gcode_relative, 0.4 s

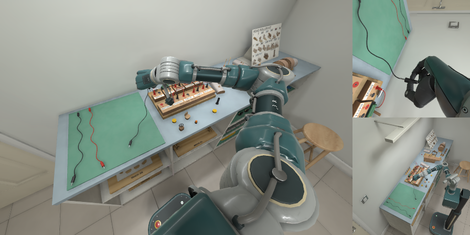R 590 -217 1038, 67 -36 -65, 42 91 -7, 1, tips 18 35 107, 19 56 108, 7 45 63, -10 42 57, -22 41 52. Base. Head -36 52. Camera 114 -49 1397, 50 -36 -79, -58 -81 0

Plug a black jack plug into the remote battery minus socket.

G91 G1 X6.6 Y-55.9 Z-66.5 A-0.4 B-3.7 C-11.6 S0.0
M100 (middle) 0.0 0.0 1.4
M100 (ring) 0.3 -0.1 1.1
M100 (little) -0.4 0.0 0.9
